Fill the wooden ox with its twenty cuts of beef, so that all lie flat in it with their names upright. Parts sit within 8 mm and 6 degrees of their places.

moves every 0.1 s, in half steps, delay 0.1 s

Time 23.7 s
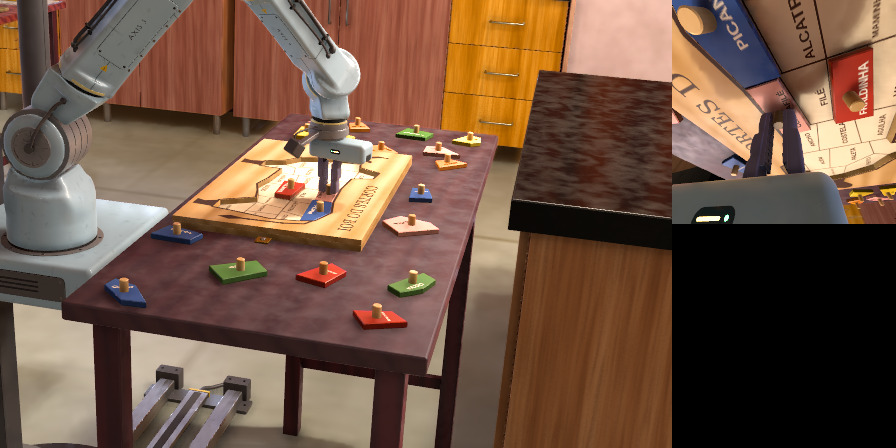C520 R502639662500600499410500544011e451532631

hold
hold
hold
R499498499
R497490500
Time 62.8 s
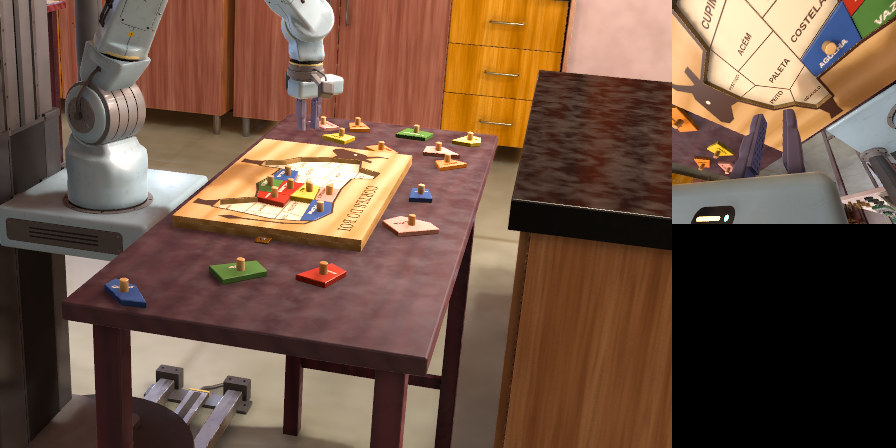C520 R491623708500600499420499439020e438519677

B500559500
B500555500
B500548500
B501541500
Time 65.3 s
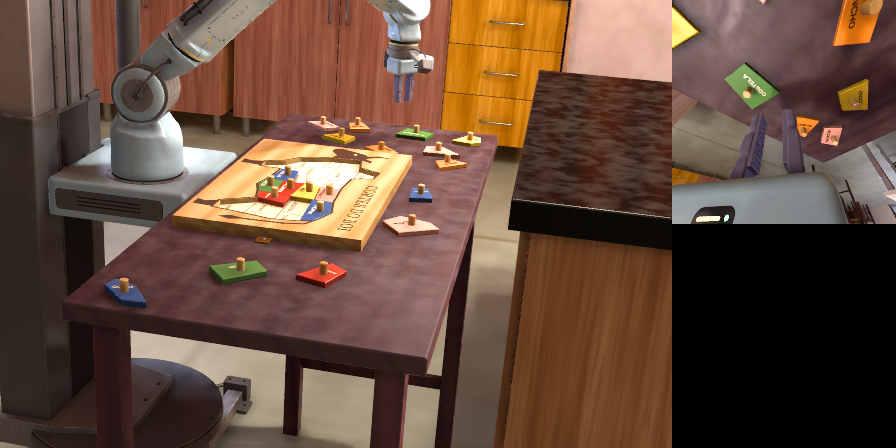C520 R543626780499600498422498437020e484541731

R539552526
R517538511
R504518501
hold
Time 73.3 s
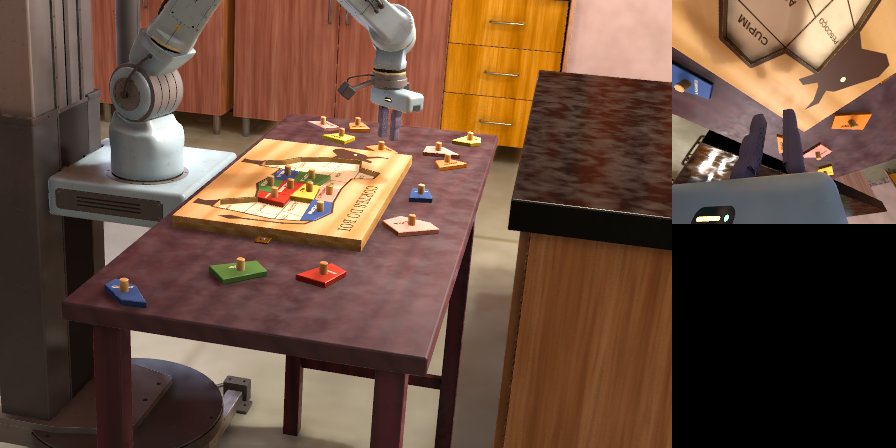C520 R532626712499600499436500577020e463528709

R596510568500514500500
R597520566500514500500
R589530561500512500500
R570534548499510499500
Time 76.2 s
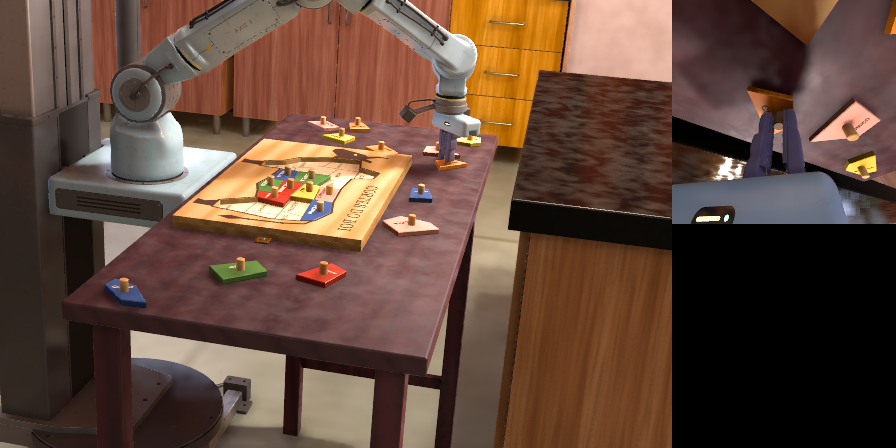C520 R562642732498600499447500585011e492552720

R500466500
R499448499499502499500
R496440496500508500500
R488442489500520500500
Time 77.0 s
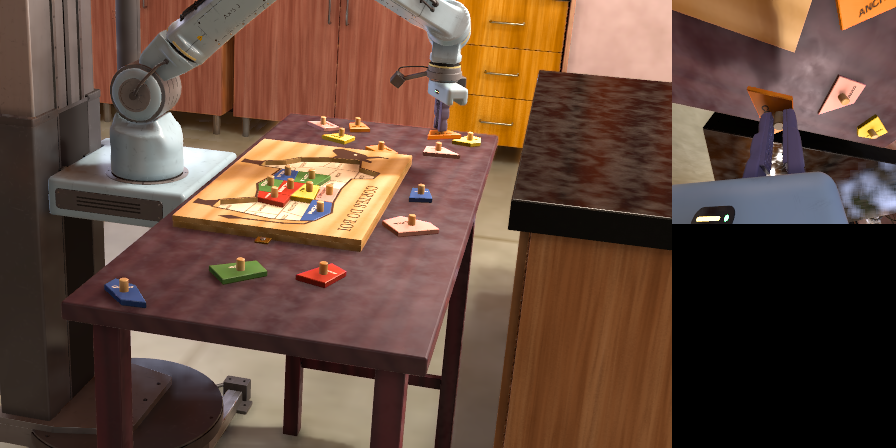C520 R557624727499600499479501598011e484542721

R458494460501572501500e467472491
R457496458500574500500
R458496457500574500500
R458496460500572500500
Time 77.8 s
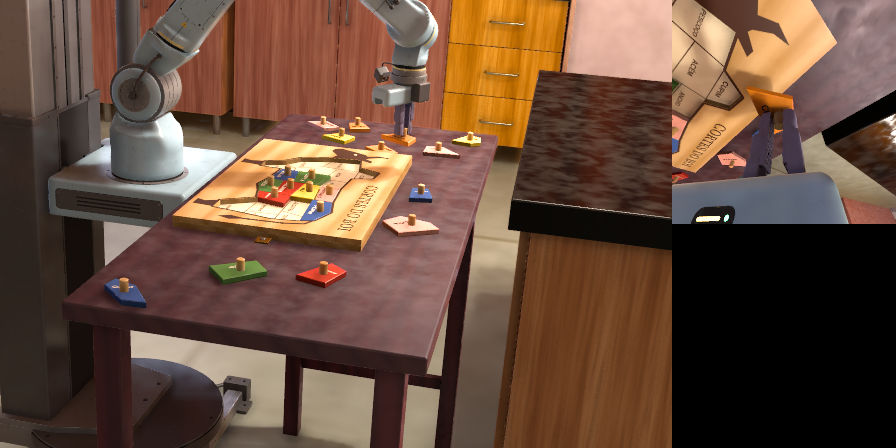C520 R538623709500600500578500563011e470530720

R458506460501572501500
R457508458500572500500
R458510460500572500500
R463516464500564500500
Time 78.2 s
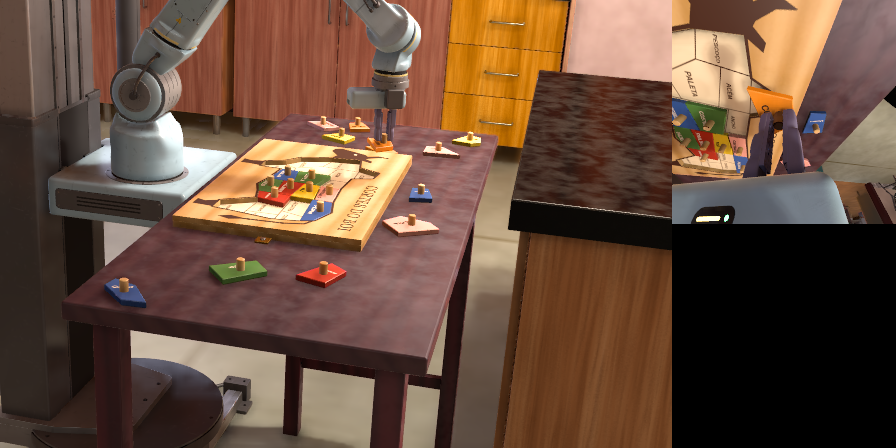C520 R528624700500600501599500513011e466527721

R470524471499552501500
R480530481499534501500
R490534490500518500500
R496530496
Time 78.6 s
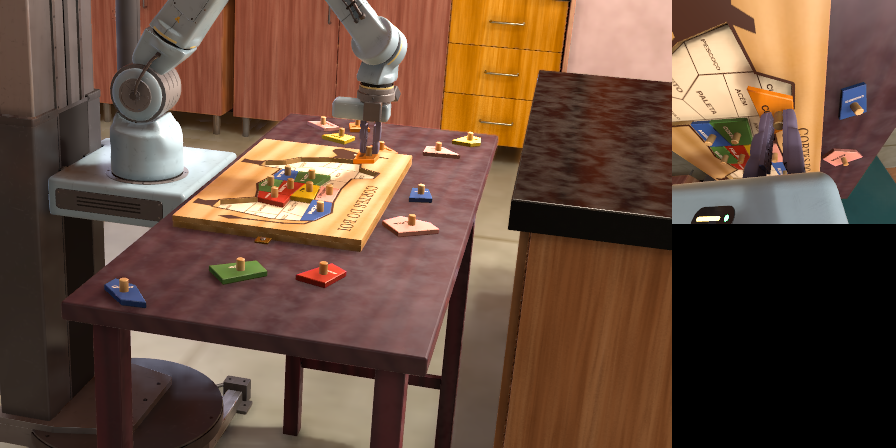C520 R523630695500600500598500479011e465527721

R499524499
R501512501
hold
hold
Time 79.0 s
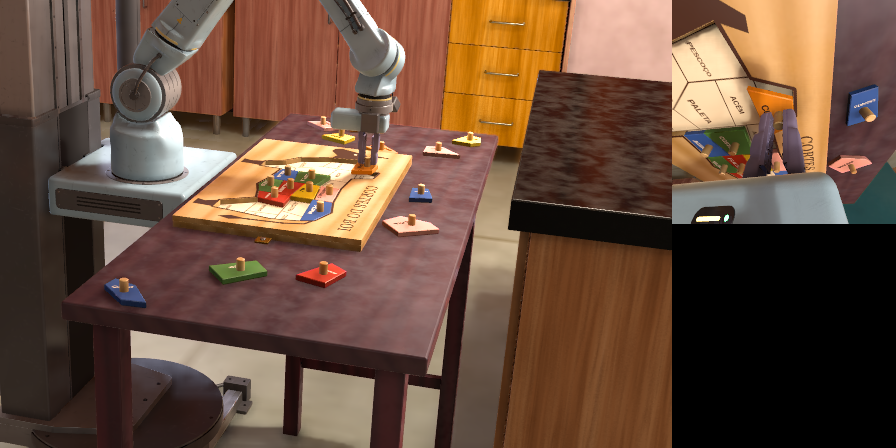C520 R522634694500600500597500477011e468529720

hold
R499500501
R496504501
R496508501
R499510501
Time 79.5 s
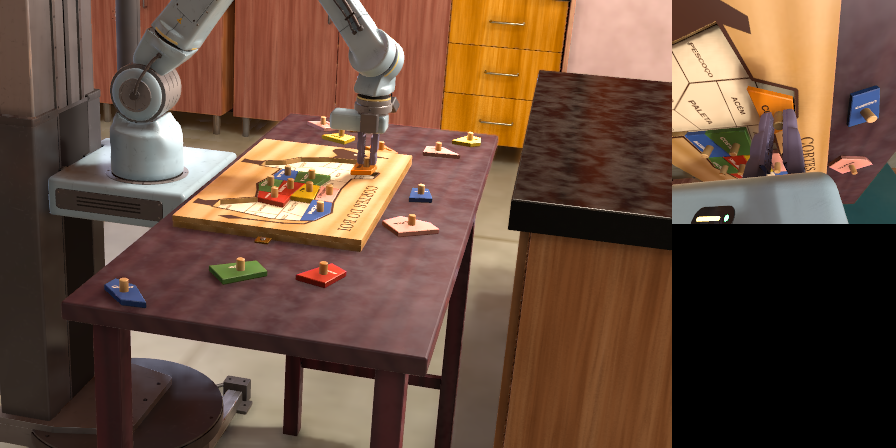C520 R522635695500600500597500477011e468529720

R500510500
R501512499
R503512500
R506510500
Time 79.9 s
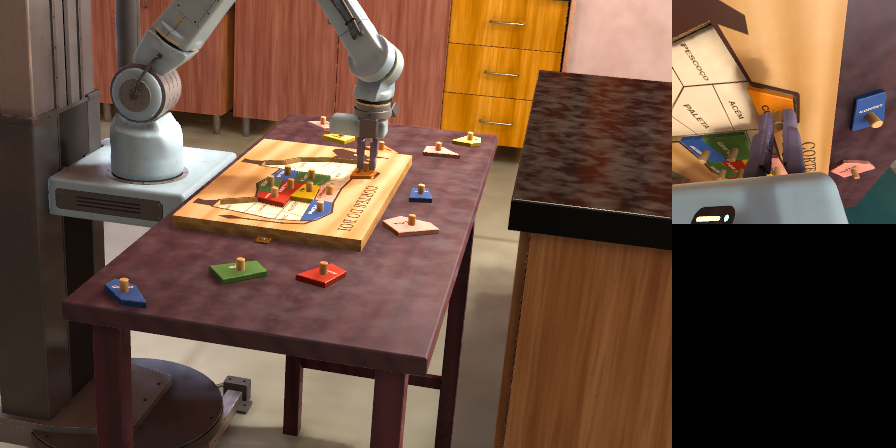C520 R522637694500600500597500477011e469530720

R506506500
hold
hold
R500502500500500500509
hold
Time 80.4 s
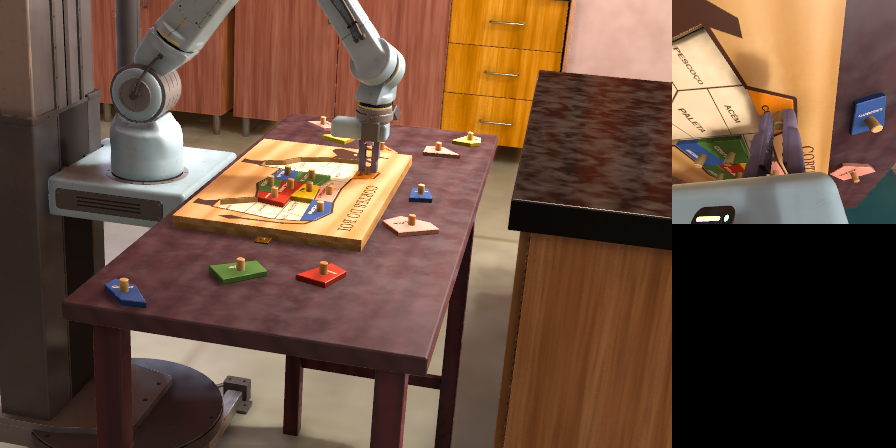C520 R523638694500600500597500477011e470531720

hold
hold
R500498500
R501490499
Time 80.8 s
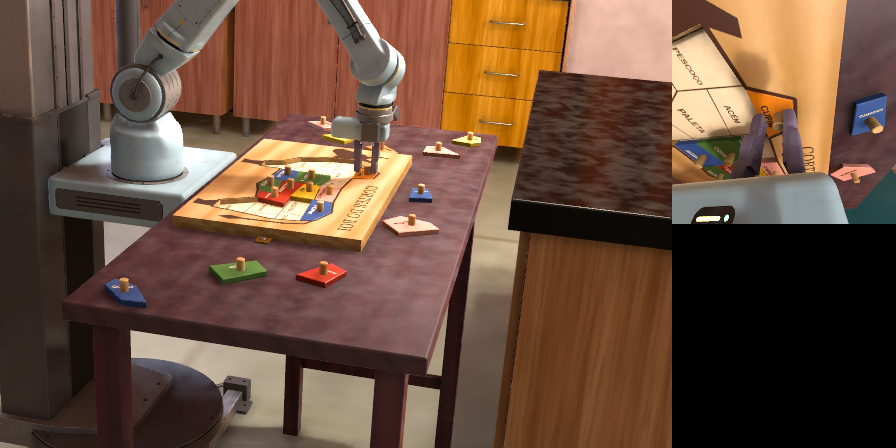C520 R523639694500600500597500477020e470531720

R504480499
R506470506
R506458514500502500500
R508456538500504500500
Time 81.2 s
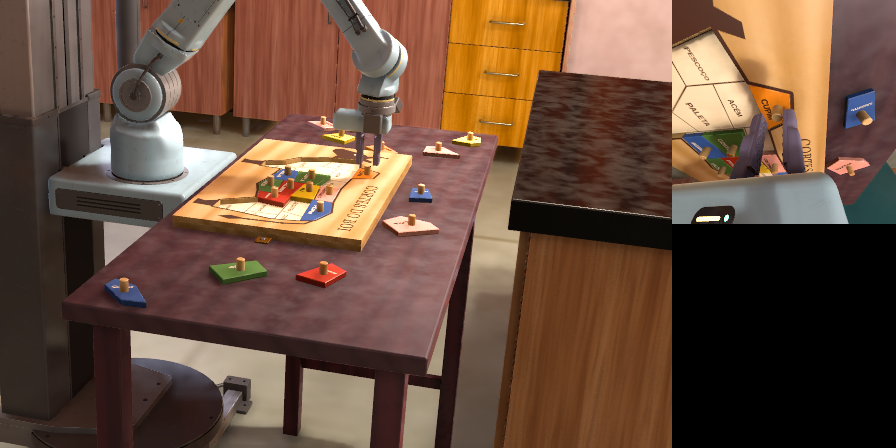C520 R524633695500600500597500477020e469530720

R511464563500504500500
R514474589500506500500
R516486602500508500500
R519494610500508500500e499498544
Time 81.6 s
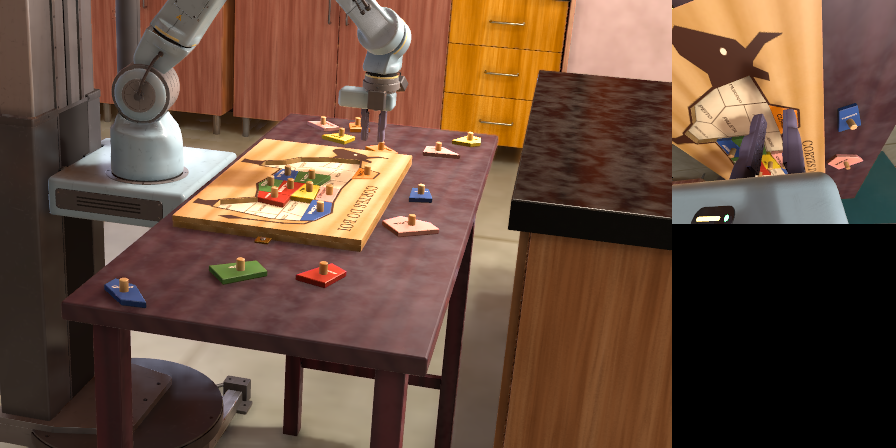C520 R526626710500600500596500473020e465526728

R520500611500508500500
R519510607500508500500
R520522609500508500500
R517532592500506500500
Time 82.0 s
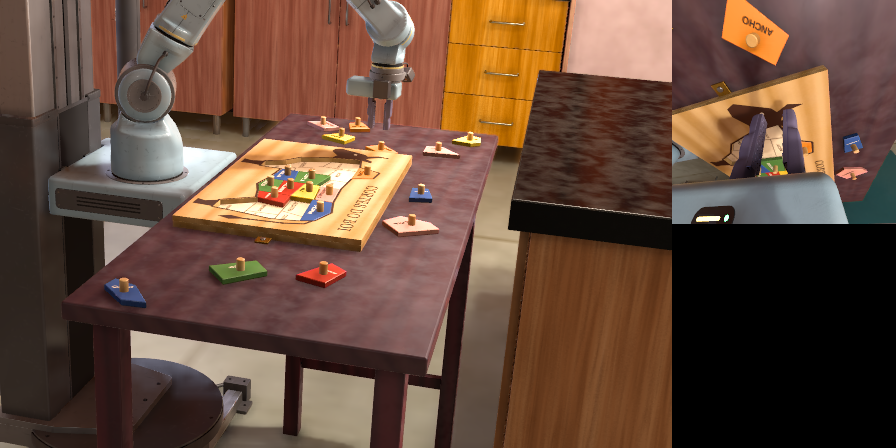C520 R531627734500600500594500467020e466527738

R513536573501504501500
R508530544501504499500
R503522520501502499500
R500512506
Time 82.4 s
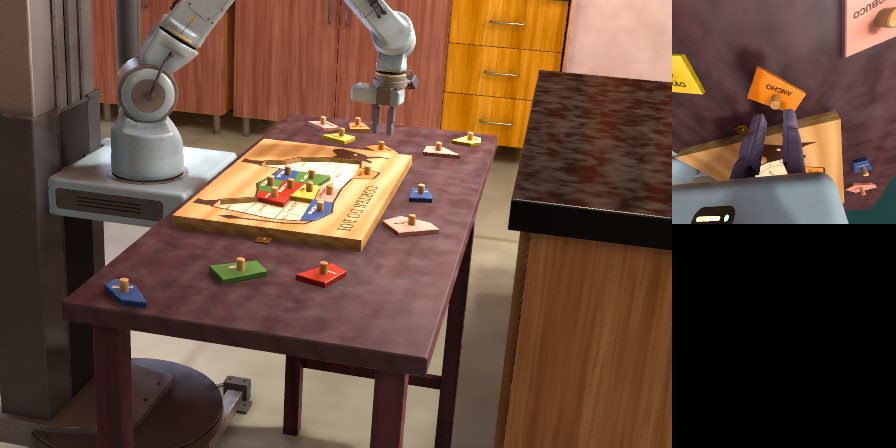C520 R533634747500600500593500464020e470531746

hold
hold
hold
hold
R500506500
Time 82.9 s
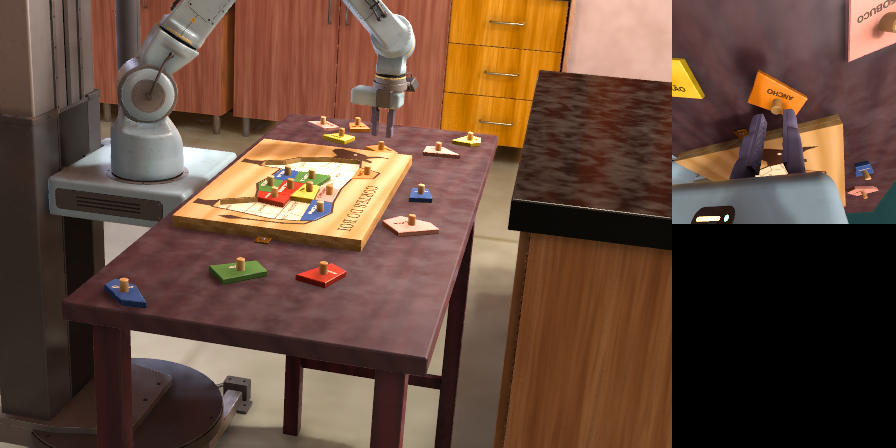C520 R533635748500600500593500464020e471531747

R500514500
R500520500
R499522501
R496520501
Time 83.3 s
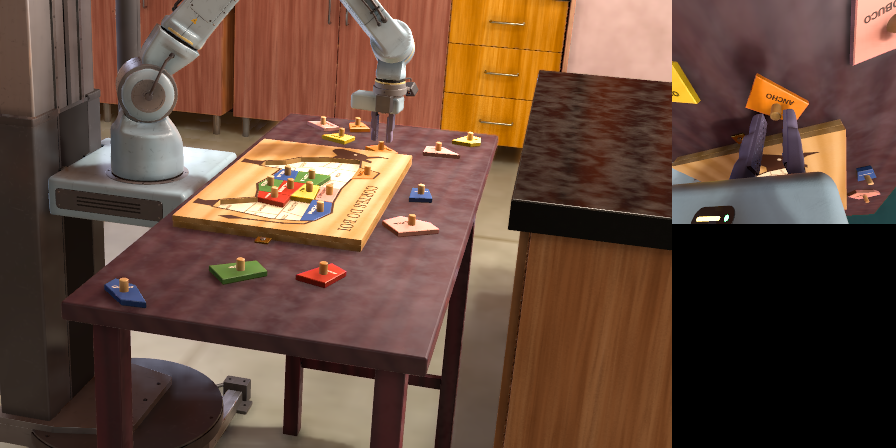C520 R533638748500600500593500464020e473532747

R496516501
hold
R499502501
R500500500500500500489
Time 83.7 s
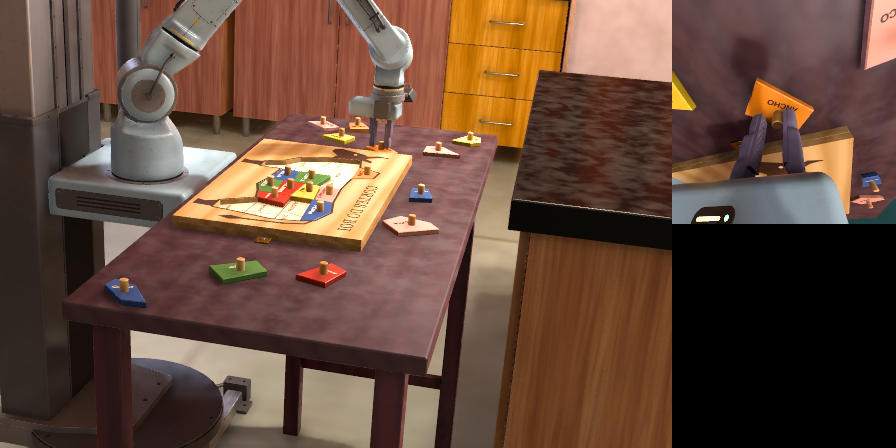C520 R532641748500600500593500464020e474534747

hold
hold
hold
hold
R500500500500500500497
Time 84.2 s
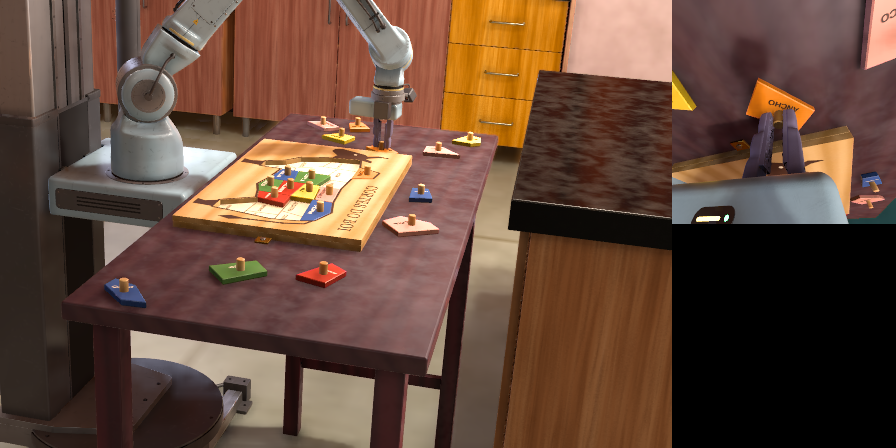C520 R532641748500600500593500464011e474534747

hold
hold
R500484500
R500466500
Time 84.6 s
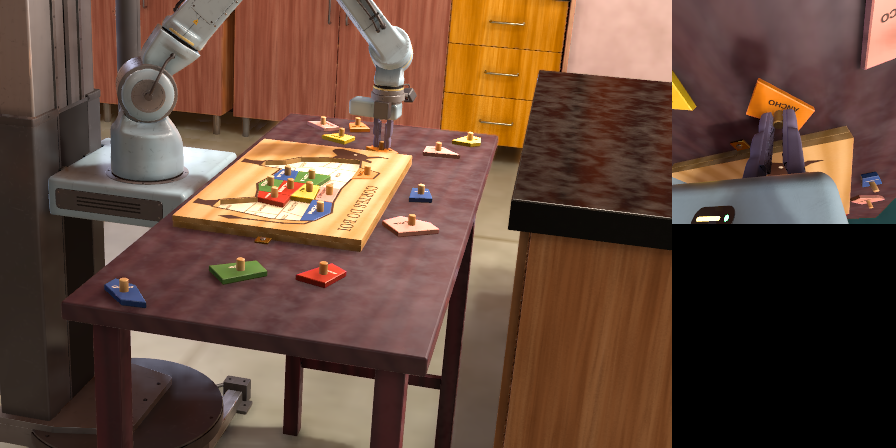C520 R532641748500600500593500464011e474534747

R499448499500498500500
R497440494500492500500
R493444479500480500500
R487456462500464500500
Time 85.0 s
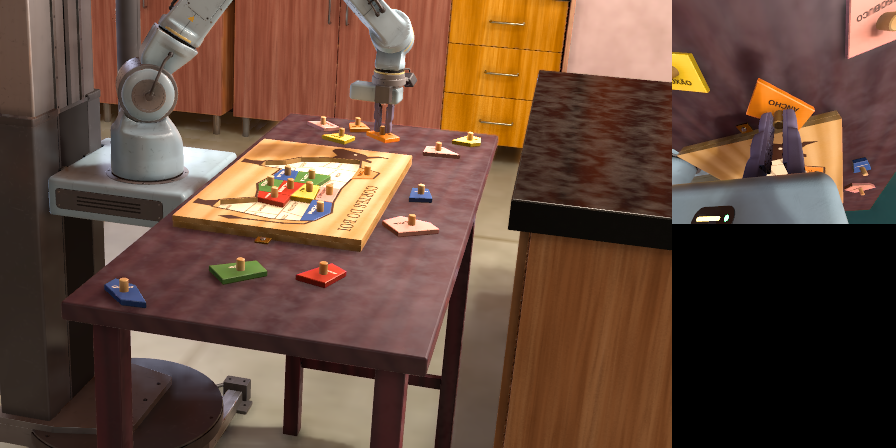C520 R532631747500600500594500467011e469529746

R478470445500448500500
R472484434499436499500
R473492430500432500500
R473492430500430500500
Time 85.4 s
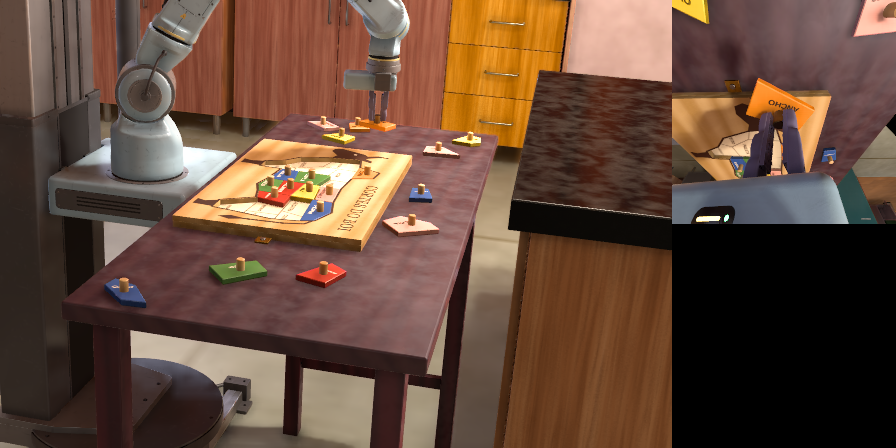C520 R528624736500600500600500502011e462525738

R470494427500428500500
R471496430500430500500
R472498428500430500500
R470498427497428500500
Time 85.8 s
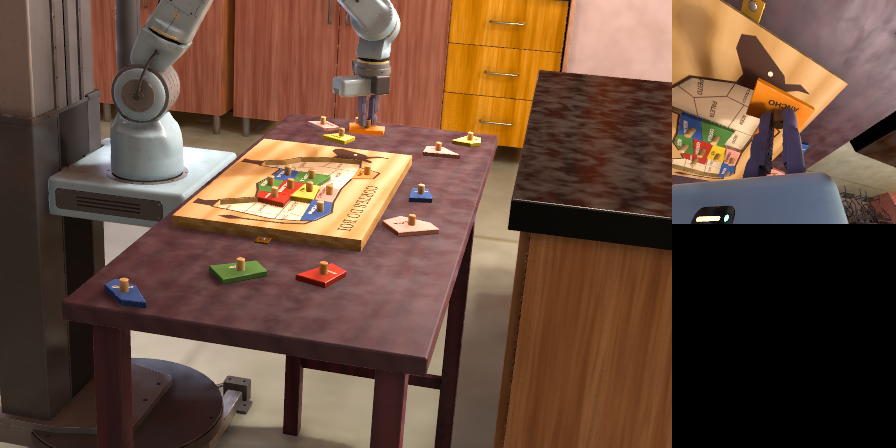C520 R522623721500600501585500552011e458522728

R472500426497428500500
R472502428500430500500
R472506428500430500500
R472506428500430500500
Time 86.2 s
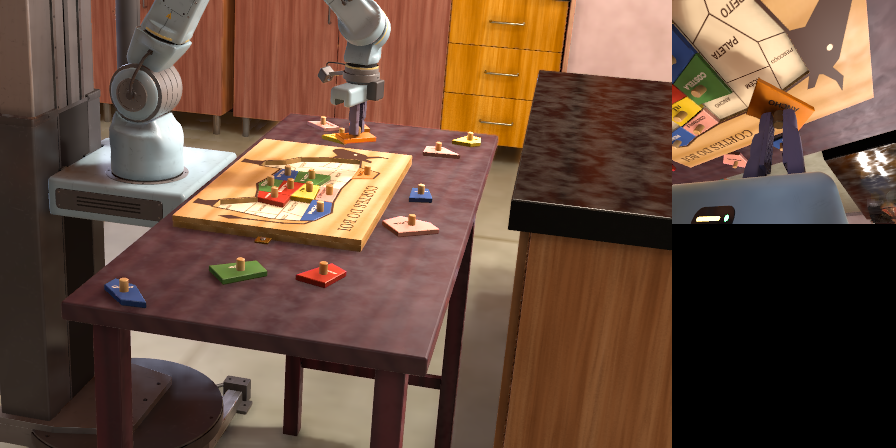C520 R515623705499600501547500588011e454521719

R472508428499430501500
R472510431499432501500
R473516438500438500500
R479524447500448500500
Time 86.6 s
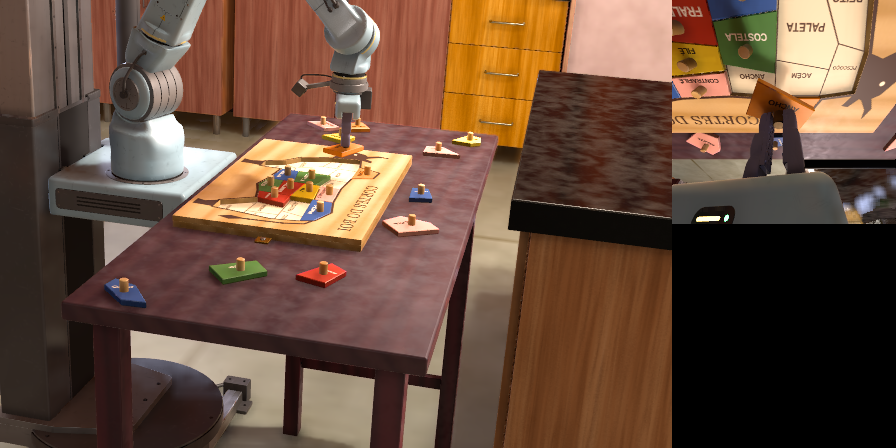C520 R509625690498600500496500600011e451522710

R487530465499464499500
R493534482499482499500
R497530494500494500500
R499522499
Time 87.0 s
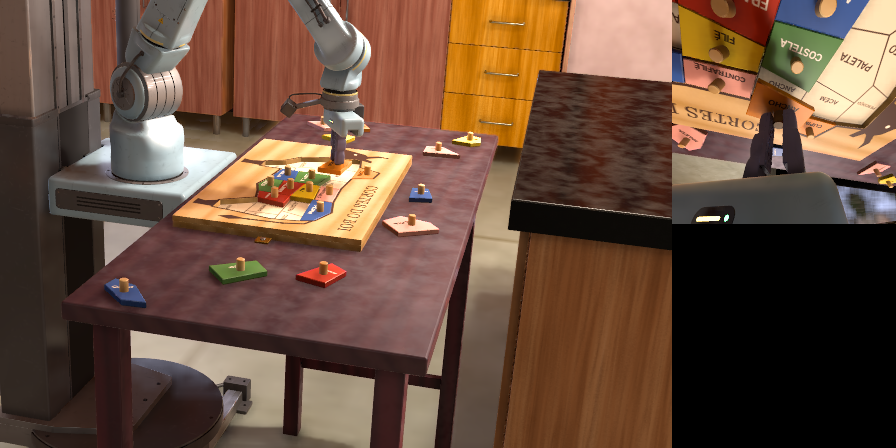C520 R506631682499600500468500595011e451524704

R500510500
hold
R501500501
hold
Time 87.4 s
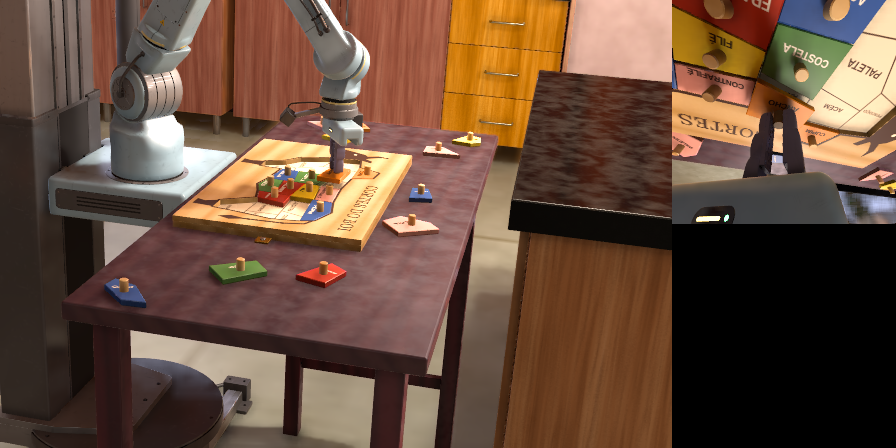C520 R506634681499600500468499595011e453525703

hold
R500504500
R500508500497498500500
R499510501
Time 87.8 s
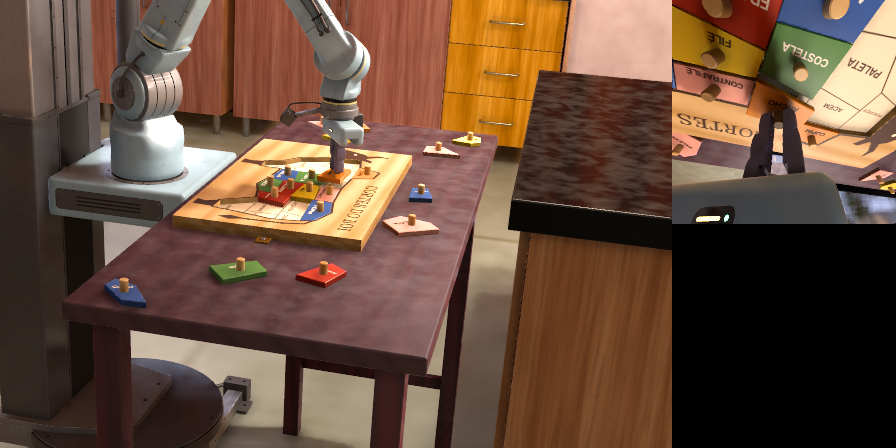C520 R506634682499600500468500595011e453525703

R499512501500500500500
R500512500
R501510499
R501510499
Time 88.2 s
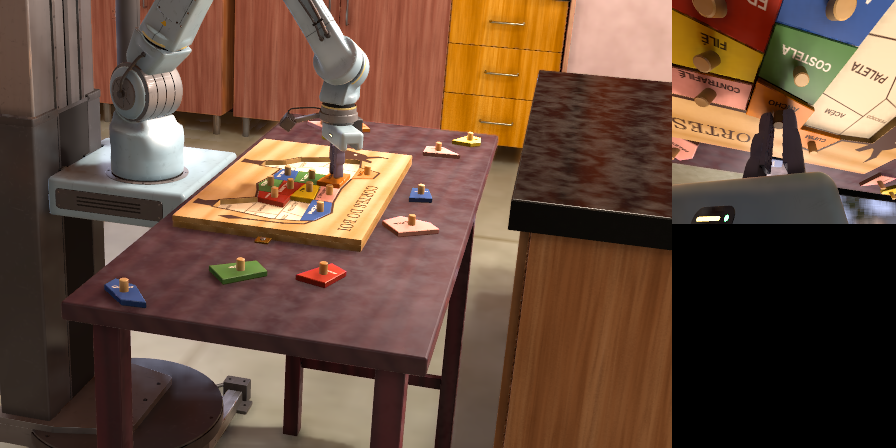C520 R506637682498600499467500595011e455526702

R500510497
hold
hold
R500502500
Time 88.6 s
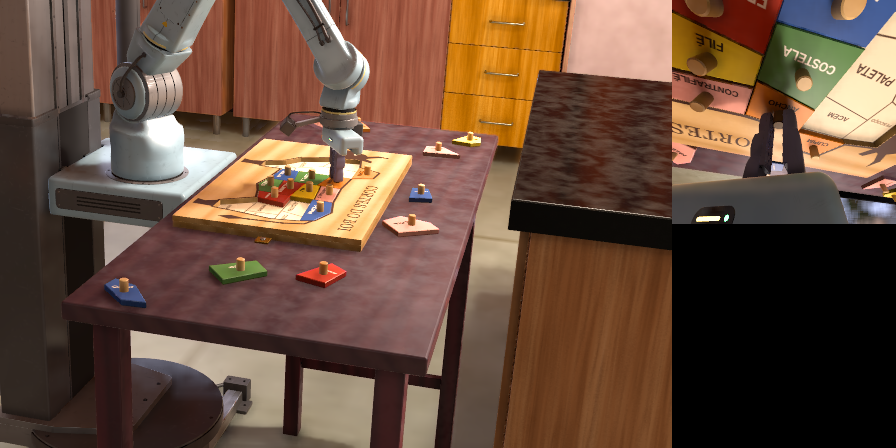C520 R506638682498600499467500595011e456527702

hold
R500502500500500500509
hold
hold
hold
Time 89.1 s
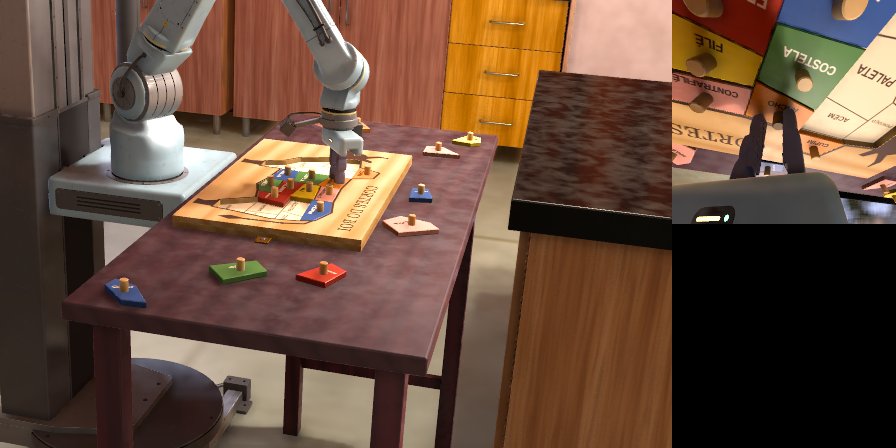C520 R506639682498600499467500595020e456527701

R500498500
R499488504
R499478507
R504466510
R512460517500502500500
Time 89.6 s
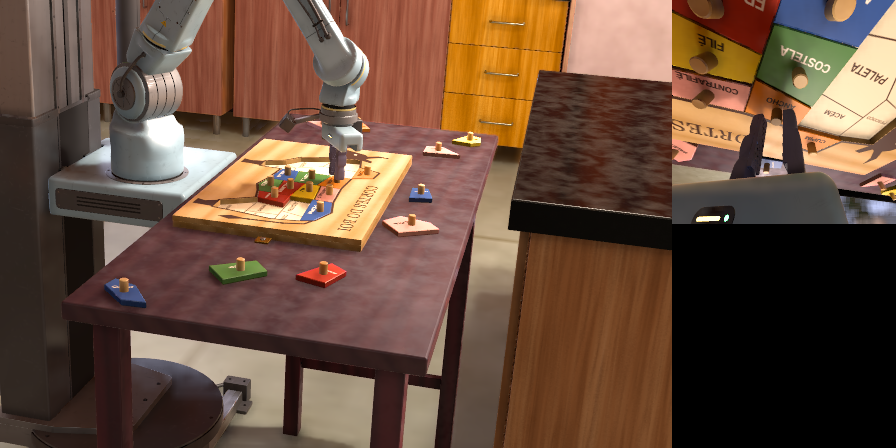C520 R505636682499600499467500595020e454526703

R529460539500504500500
R546468561500506500500
R564480578500506500500
R568488588500506500500
